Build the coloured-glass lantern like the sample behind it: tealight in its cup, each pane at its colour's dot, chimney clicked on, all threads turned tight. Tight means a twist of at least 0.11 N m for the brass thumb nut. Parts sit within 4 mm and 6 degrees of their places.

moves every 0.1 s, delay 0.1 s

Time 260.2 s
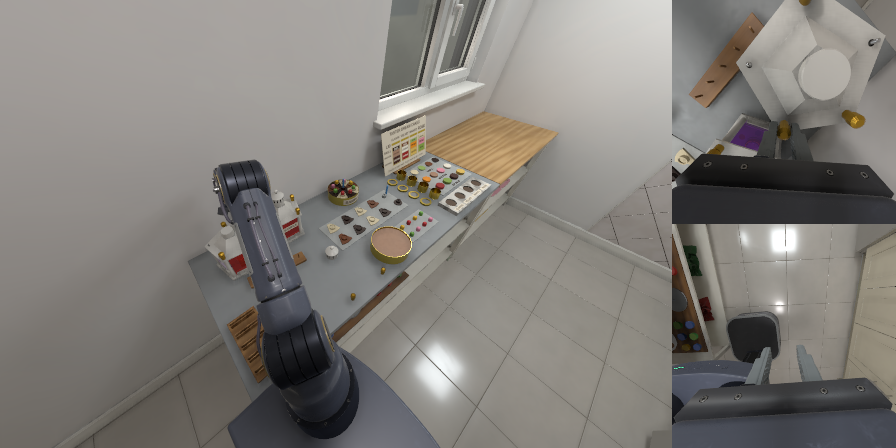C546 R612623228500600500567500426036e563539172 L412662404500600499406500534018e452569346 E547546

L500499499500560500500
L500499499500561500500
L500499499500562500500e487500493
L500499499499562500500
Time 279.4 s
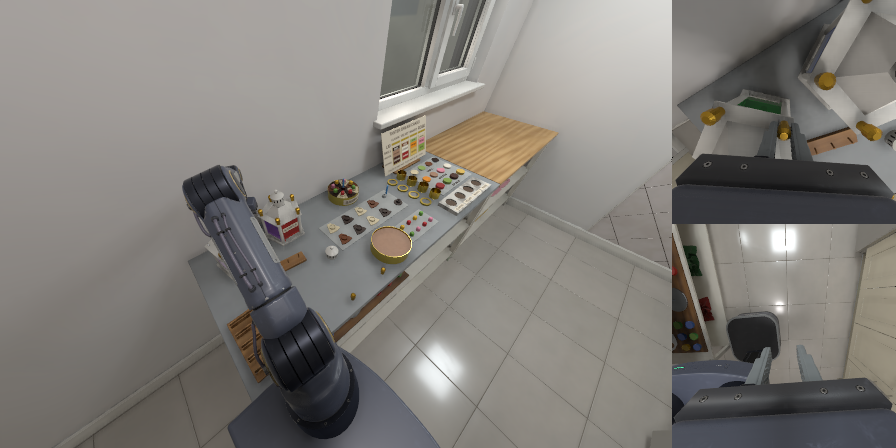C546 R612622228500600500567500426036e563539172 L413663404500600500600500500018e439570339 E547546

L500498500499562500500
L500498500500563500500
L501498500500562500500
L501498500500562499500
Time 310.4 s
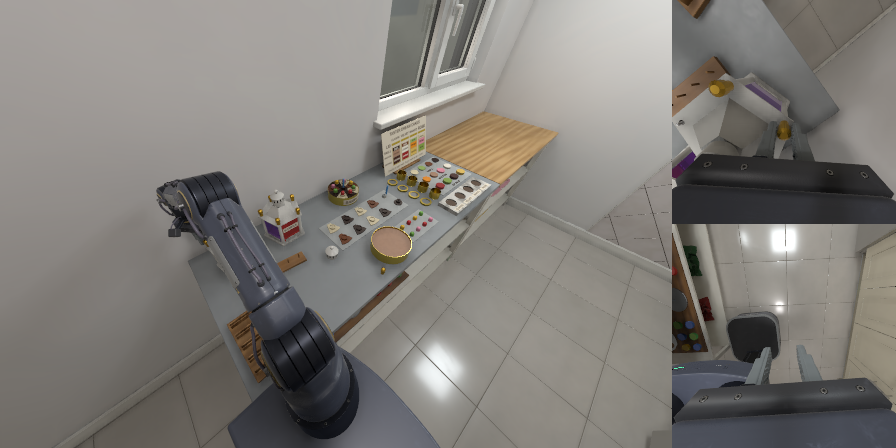C546 R612622228500600500567500426036e563539172 L380662382500600500400500502019e436571338 E547546

L500499499500521500500
L500499499500544500500e493498492
L500500499500556500496
L500500499500560500500
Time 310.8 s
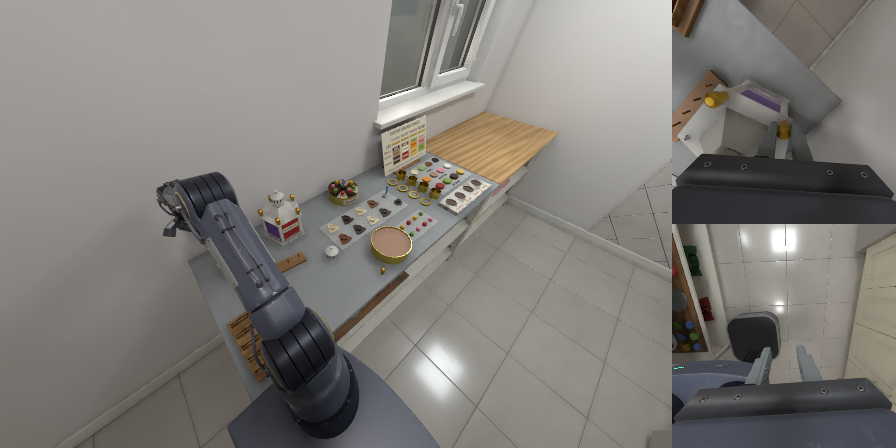C546 R612623228500600500567500426036e563539172 L380662382500600500406500535018e436571337 E547546

L500500499500562500500
L500500499500563500500
L500500499500563500500
L500500499500562500500
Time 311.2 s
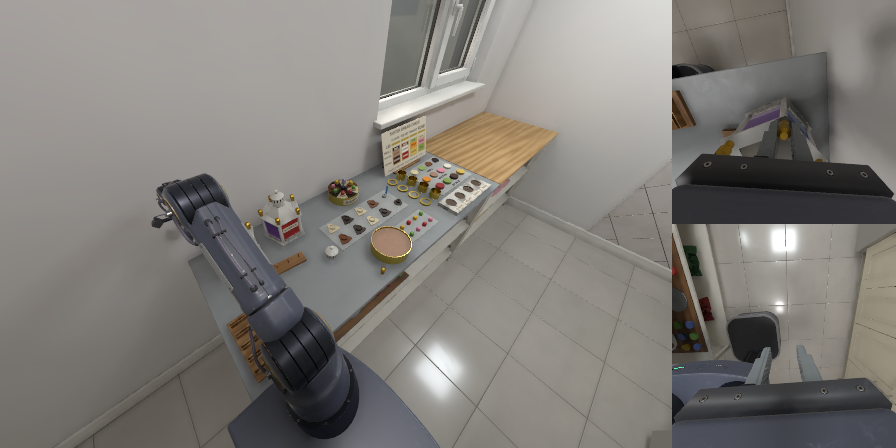C546 R612623228500600500567500426036e563539172 L380662382500600500467500594018e433571334 E547546

L500500499500562500500e491500490
L500500499500563500500
L500500499500563500500
L500500499500562500500
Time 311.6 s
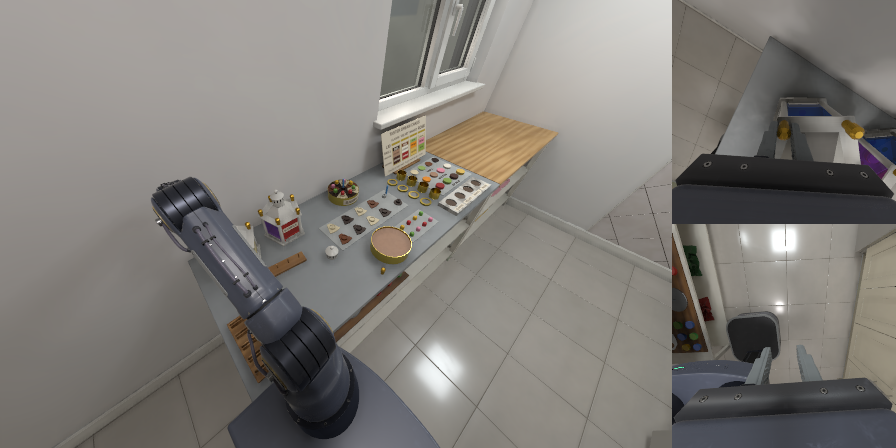C546 R612623228500600500567500426036e563539172 L380662382500600500552500586018e429571331 E547546

L500500499500562500500
L500500499500562501500
L500500499500562501500e491502491
L500500499500563501500
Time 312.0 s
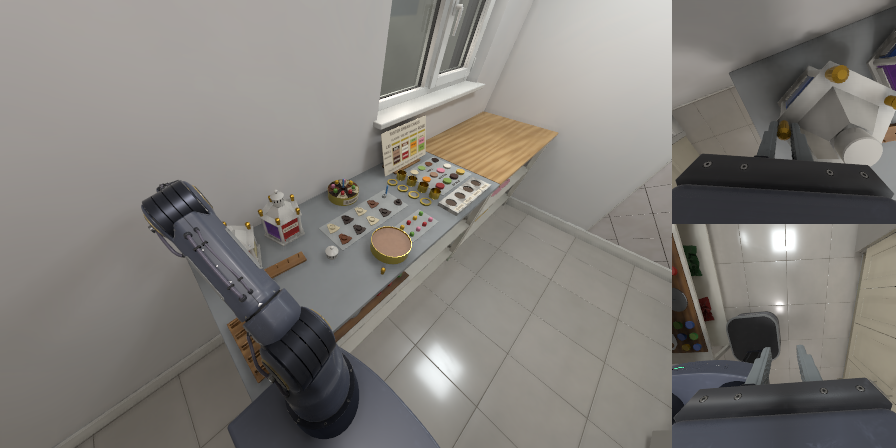C546 R612623228500600500567500426036e563539172 L380662382500600500599500515018e427571328 E547546

L500500499500562500500
L500500499499562500500
L500500499500563500500
L500500499500563500500
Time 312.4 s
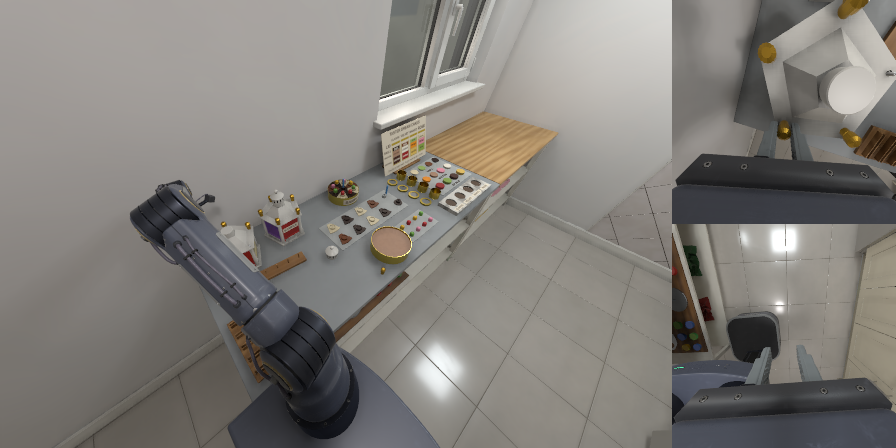C546 R612622228500600500567500426036e563539172 L380662382500600500575500433018e423572325 E547546

L500500499500561500500
L500500499500562501500e491505491
L500500499500562501500
L500500499500553500500
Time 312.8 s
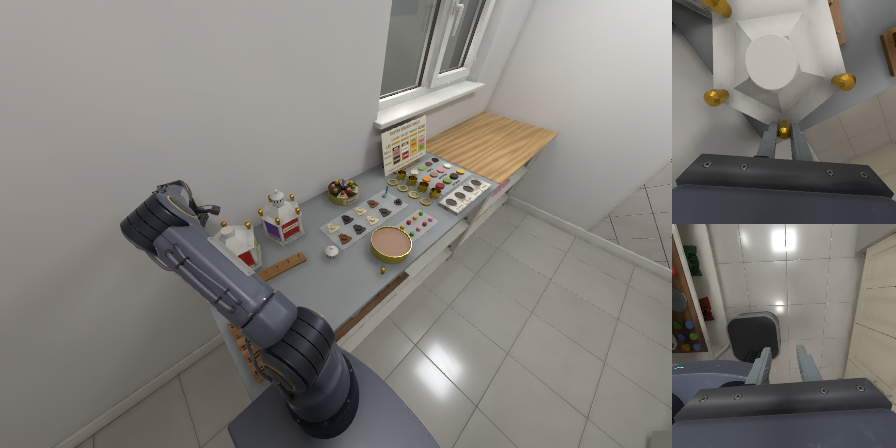C546 R612622228500600500567500426036e563539172 L380662382500600500498500400018e420574322 E547546

L500500499500542500510
L500500499500523500509
L500500500500509500500
hold
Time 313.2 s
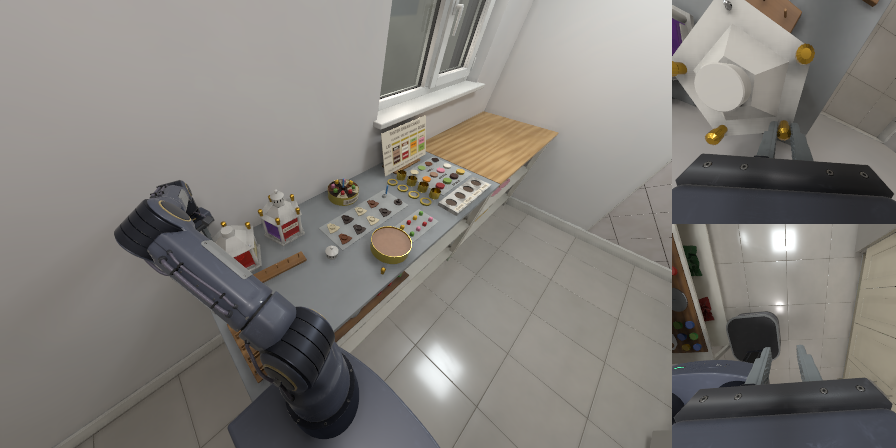C546 R612622228500600500567500426036e563539172 L380662382500600500450500413018e418575320 E547546

hold
hold
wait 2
L501498499500486500500
L501499499500470500500
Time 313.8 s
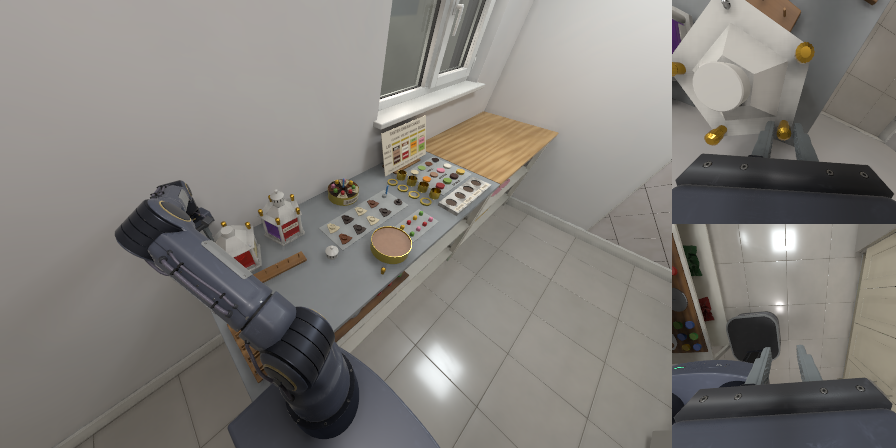C546 R612622228500600500567500426036e563539172 L380662382500600500450500413027e418575320 E547546

L501499499500453500500
L501499499500444500500
L500499499500438500500
L500499499501438500500e506495505
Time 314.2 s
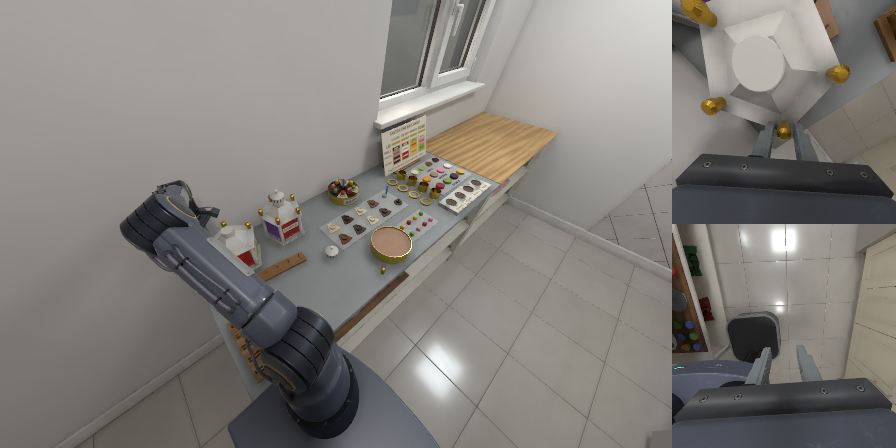C546 R612622228500600500567500426036e563539172 L380662382500600500506500400027e420574322 E547546

L500499499501438500500
L501499499500437500500
L501499500500438500500
L501498500500439500500
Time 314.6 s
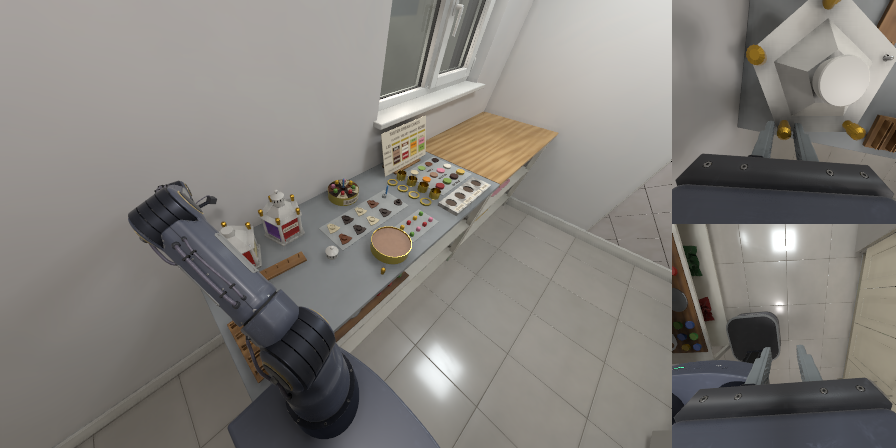C546 R612623228500600500567500426036e563539172 L380663382500600500581500441027e423572325 E547546

L500499499500437500500e506498506
L500499499500437500500
L500499499500438500500
L501499499500438500500
